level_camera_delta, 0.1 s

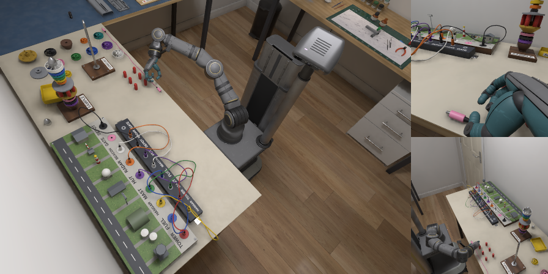R -124 948 911, 40 76 -51, -78 0 -62, 7, tips 15 25 90, 15 54 92, 5 36 63. Base. Camera 987, 11 84 53, 99 -13 0

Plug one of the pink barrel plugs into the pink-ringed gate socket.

R504507493500499500500t500500500m500500500
